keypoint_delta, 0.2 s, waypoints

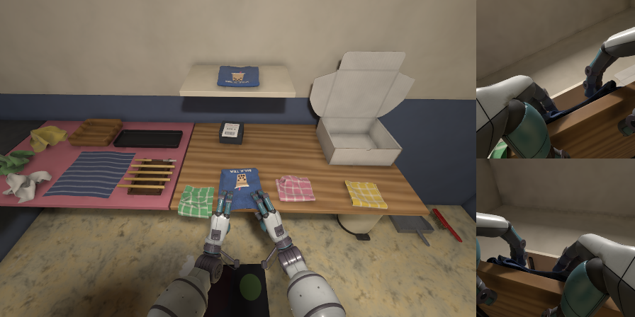R 70 723 513, -49 5 87, -2 -100 5, 67, tips 21 15 153, 30 101 154, 6 102 154. L -39 724 516, 20 6 98, -2 100 -5, 67, tips 21 -15 153, 30 -101 154, 6 -102 154. Base. Head 0 43. Camera 1504, 0 68 73, 100 0 0

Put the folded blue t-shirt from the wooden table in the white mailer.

R500503500500487501500513499t500506500i500491500m500491500 L500504500500487501500513499t500494500i500509500m500509500 B500500500 E499500
